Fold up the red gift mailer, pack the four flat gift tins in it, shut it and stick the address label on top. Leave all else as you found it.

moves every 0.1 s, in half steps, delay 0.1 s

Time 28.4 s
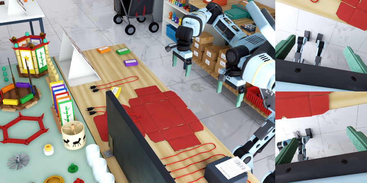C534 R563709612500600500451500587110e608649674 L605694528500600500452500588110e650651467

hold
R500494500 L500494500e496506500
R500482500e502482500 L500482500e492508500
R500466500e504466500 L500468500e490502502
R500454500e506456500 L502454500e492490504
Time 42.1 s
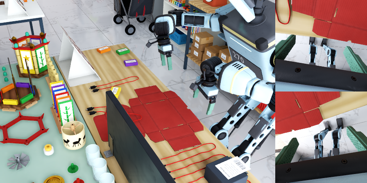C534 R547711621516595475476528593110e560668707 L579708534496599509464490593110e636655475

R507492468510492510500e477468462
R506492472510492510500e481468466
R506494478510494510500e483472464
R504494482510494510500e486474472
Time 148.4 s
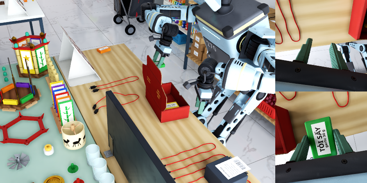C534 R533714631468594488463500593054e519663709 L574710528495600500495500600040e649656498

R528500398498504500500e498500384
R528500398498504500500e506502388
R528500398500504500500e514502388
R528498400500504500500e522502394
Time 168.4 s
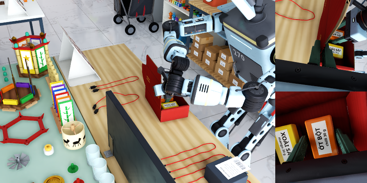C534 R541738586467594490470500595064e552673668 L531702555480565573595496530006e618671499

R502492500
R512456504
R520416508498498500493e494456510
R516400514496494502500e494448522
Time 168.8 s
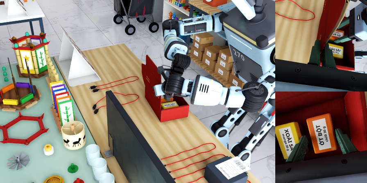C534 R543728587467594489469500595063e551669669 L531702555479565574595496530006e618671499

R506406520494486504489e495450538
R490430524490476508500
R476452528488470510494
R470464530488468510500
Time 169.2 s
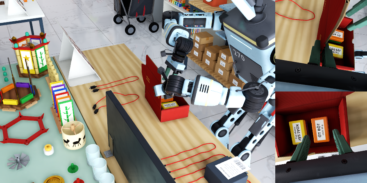C534 R542712592465591477454505589046e551661681 L531702555479565574595496530006e618671499

R470468532486466510495
R472470530486466510500
R472470530486468510494
R472468530486468510500
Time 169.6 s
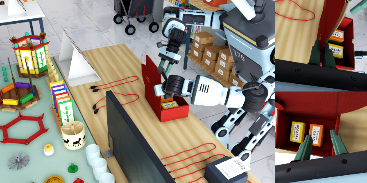C534 R535705598466585459433509574035e554661698 L531702555479565574595496530006e618671499

R472468532486466510495
R472468532486466510500
R472466530486466510495e527494554
R472466530486466510500
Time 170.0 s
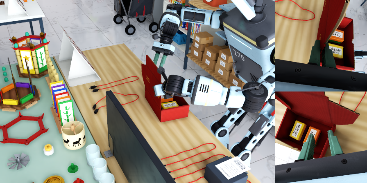C534 R529698605473577443416510554025e560660712 L531702555479565574595496530006e618671499

R470466530486468512495
R460470525486468512500
R444472517488470510500
R422482497492480506500
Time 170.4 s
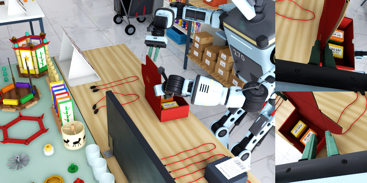C534 R520691610482569430406508532020e564661718 L531702555479565573595496530006e618671499

R410498479
R422524475500498500500e471510446
R446546481e481514460
R472562492e492524480
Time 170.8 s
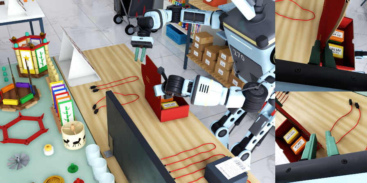C534 R504695606484568428404508528020e558664707 L531702555479564574595496530006e618671499

R492566498e498526492
R500542500
R502518500
hold
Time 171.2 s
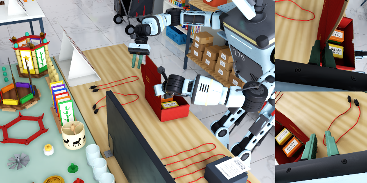C534 R502702606484567428404508528020e558667707 L531702555479565574595497530006e618671499

hold
R520516506502500506500
R542514513500500510500
R554516515500498510500
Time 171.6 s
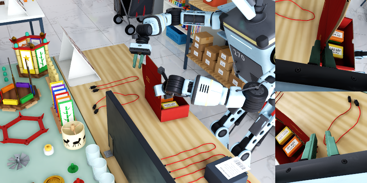C534 R506702607481566427404505529020e560667711 L531702555479564574595496530006e619671499

R556520509498496510515
R550520505498488510500
R546528501500476508520
R534526489502468504500
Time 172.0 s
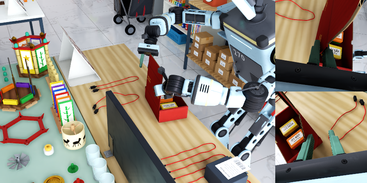C534 R516704609483563424402498520047e565669717 L531702555479565573596497529009e619671499

R524520474504464500509
R515504464502464500500e477506458
R511500458502464498500 L498500500502498500497
R509498454502466496500
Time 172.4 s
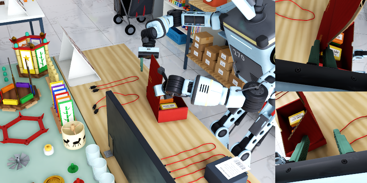C534 R519706603503564423400499495056e560671709 L531702555480564574596497529008e619671499

R511496452502466494489
R511494448502468494500
R507492450502474496480
R505492464500484498500
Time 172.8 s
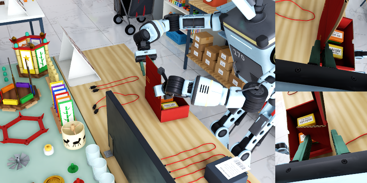C534 R521706593523564427404503472032e555673694 L531702555479564574595497530006e619671499

R502492480500494500485
R500492490
R502492490500500500491 L500500502500498500500
R500492490500500500491
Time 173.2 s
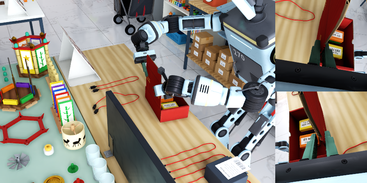C534 R521704590525564428405503469011e554673691 L531702555479564574596497529007e619671499

R500492490500500500495
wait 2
L498502502
hold
R504496496498502502500 L500502502498498502500
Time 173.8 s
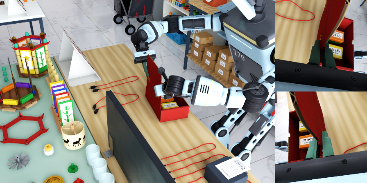C534 R520704589526565428405503469007e553672690 L531702555479564574596497529007e619671499

R512498498494502512500 L508502506494498512500
R522500502492502522500e509498542 L518504508492498524500
R528500504490500528500 L526504512490498530500
R530500504490500530500 L526504512490498530500e543502463
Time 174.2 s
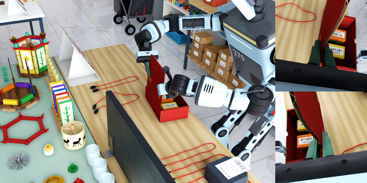C534 R524704590516564425406488469007e555672697 L535702556470564571595512529007e625673493

R528502504490502530500 L524508512492498530500
R526506504490502530500 L524510510492498530500
R526508504490500530500 L524512510490500530500
R526508504490500530500 L524510510490500530500
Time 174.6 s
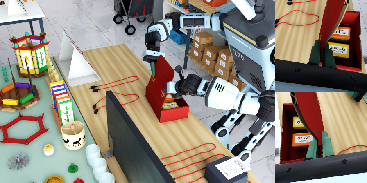C534 R529705592502561421411465471007e559673706 L540704557456561566589535528007e634674486

R526510504490500530500 L524514512492498530500
R524512504490500530500 L522514512492498530504
R522512504490500528500 L522514510492500530500e530504484
R522514504490500526500 L520516508492500528509
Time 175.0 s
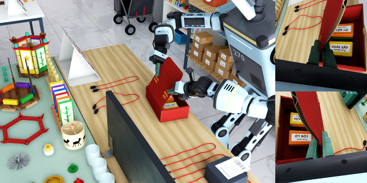C534 R534708593489554417421444474007e563675713 L545706559443554562579556525011e641675482

R520516504490500526500 L518518506492500526500
R518516504492500526500 L520514504494500526500
R514512502492500522500 L536500489494500522500
R510512502494500518500 L552486471494500518500
